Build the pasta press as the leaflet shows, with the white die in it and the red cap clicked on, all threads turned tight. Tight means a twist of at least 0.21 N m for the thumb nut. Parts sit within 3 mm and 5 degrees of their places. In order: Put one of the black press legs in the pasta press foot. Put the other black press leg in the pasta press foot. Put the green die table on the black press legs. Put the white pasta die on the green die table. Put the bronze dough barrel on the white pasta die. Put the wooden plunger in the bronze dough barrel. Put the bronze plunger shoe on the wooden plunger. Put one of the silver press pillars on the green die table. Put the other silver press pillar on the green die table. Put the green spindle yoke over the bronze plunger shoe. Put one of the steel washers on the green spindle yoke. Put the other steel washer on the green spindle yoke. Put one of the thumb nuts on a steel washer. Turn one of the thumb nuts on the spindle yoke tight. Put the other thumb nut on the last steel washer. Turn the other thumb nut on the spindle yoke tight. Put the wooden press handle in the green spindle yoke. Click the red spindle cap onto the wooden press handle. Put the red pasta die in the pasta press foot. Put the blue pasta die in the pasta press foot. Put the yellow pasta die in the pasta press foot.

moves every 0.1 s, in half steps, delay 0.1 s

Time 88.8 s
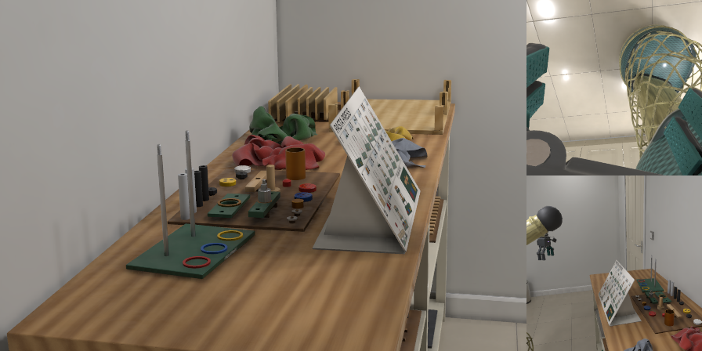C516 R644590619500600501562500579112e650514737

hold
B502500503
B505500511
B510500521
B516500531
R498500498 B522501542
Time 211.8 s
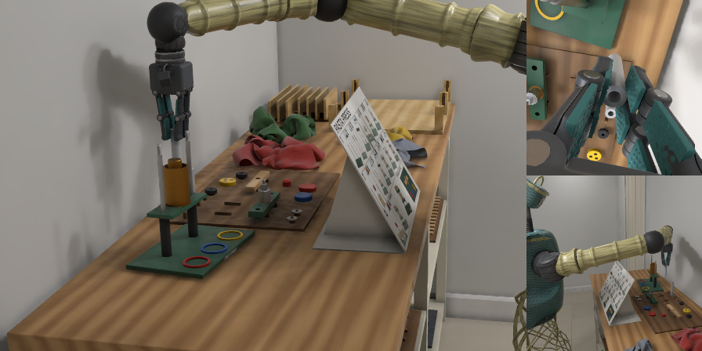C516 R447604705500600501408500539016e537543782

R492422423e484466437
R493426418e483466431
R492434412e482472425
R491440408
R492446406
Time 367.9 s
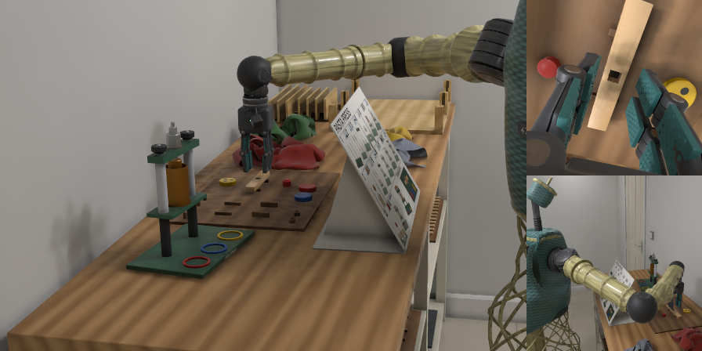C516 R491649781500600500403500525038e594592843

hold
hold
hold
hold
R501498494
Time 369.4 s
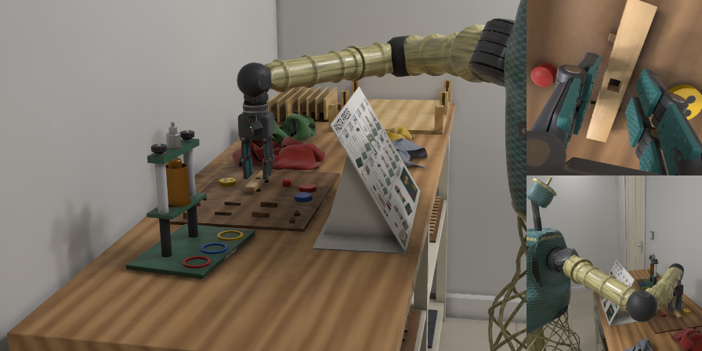C516 R491654780500600500403500526038e594592843

R500512500
R500506500
hold
hold
R502498500500500500473
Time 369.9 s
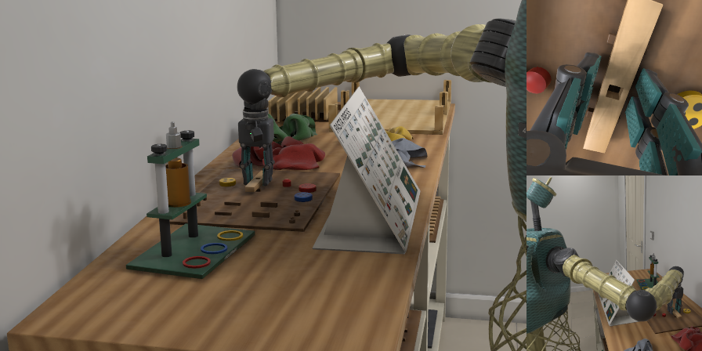C516 R491657781500600500403500526038e594592843

hold
hold
hold
R501498496
hold
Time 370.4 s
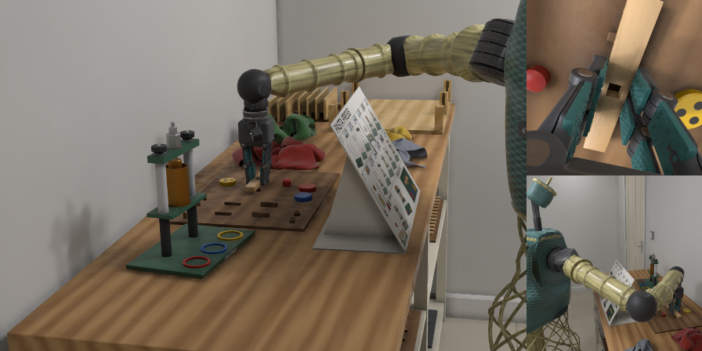C516 R491657781500600500403500526023e594592843

hold
hold
hold
hold
R502498498
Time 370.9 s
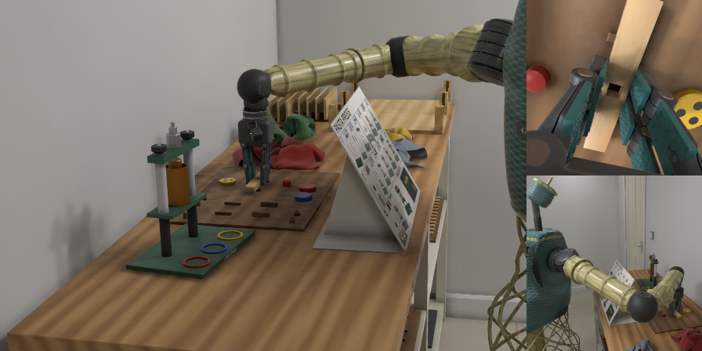C516 R491657781500600500403500526023e594592843

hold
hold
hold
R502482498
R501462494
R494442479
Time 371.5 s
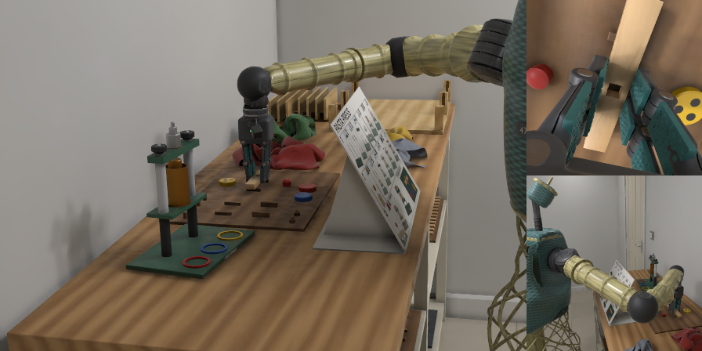C516 R491652780500600500403500526023e594592843

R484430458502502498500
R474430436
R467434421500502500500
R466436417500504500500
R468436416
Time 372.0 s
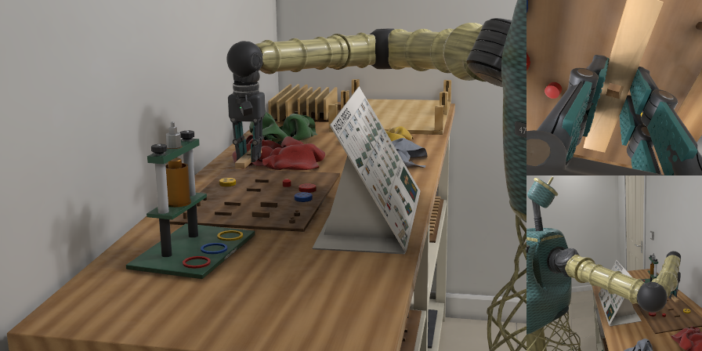C516 R484634764501600501404500528024e578582838

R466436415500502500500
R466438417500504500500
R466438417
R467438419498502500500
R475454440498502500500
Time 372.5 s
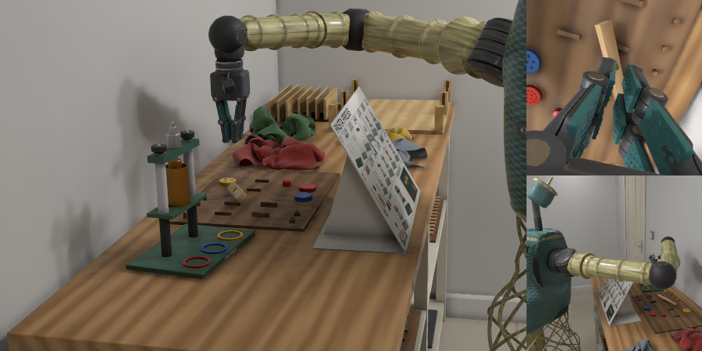C516 R476617741501600501405500531011e557567827

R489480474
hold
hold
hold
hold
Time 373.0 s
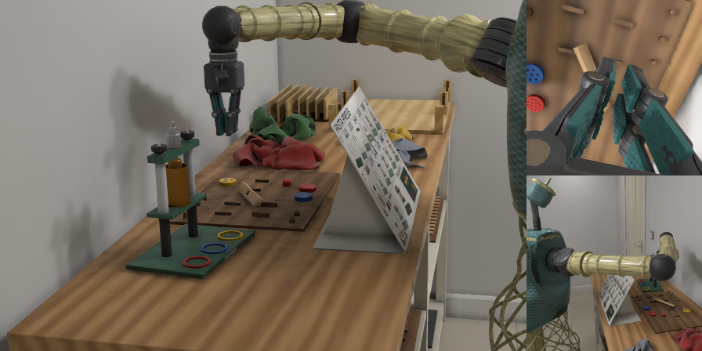C516 R474614738501600500405501531011e555566825

hold
hold
R510512500500490498504
R514530512499480494509
R518544521499474492500
